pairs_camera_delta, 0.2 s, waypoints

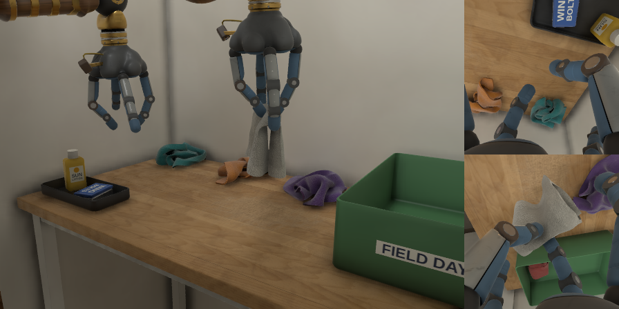R 69 -92 764, 5 94 33, 100 -6 2, 5, tips 0 -10 179, 100 0 181, -1 15 181, -96 0 180. L -261 -82 950, 5 95 31, -91 17 -37, 37, tips 0 28 179, 144 0 160, 0 -28 179, -144 0 159. Base. Camera 339, 0 -97 -25

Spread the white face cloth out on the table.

R: position x=+21 y=-8 z=-7 rotation rx=-0.1 ry=-3.6 rz=-1.9 grip=-5 thumb thumb_x=+0 thumb_y=+2 thumb_z=-1 index index_x=-2 index_y=+0 index_z=+0 middle middle_x=+1 middle_y=-5 middle_z=-2 ring ring_x=+3 ring_y=+0 ring_z=+0 | L: position x=+0 y=+0 z=+0 grip=-1 thumb thumb_x=+0 thumb_y=+0 thumb_z=+1 index index_x=+3 index_y=+0 index_z=-3 middle middle_x=+0 middle_y=+0 middle_z=+0 ring ring_x=-2 ring_y=+0 ring_z=-2 | base forward=+0 left=+0 turn_left=+0.0
